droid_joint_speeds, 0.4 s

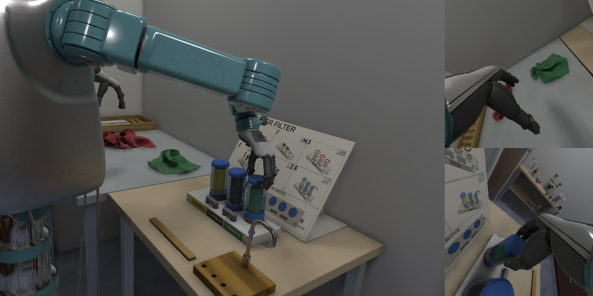R joints 73 51 -87 90 64 -112 157, 423 -403 147, -4 1 -100, -48 -88 1, 50, tips 15 11 125, 22 77 126, 4 76 125. L joints 74 61 -77 126 46 -76 68, 459 237 246, 0 0 -100, -100 0 0, 96, tips 15 12 123, 21 -106 124, 4 -106 125. Torso joints 390. Base. Camera -364 -775 480, 81 51 -28, 55 -83 7

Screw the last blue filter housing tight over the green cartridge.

[0.09, 0.52, -0.37, 0.93, -0.92, 0.76, -1.26, 0.33, 0.002, -0.020, 0.000, -0.001, 0.024, 0.000, -0.001, 0.029, 0.001, -0.01, 0.00, 0.00, -0.01, -0.01, 0.01, 0.00, 0.00, 0.000, 0.000, 0.000, 0.000, 0.000, 0.000, 0.000, 0.000, 0.000, 0.003, 0.000, 0.000, 0.000]
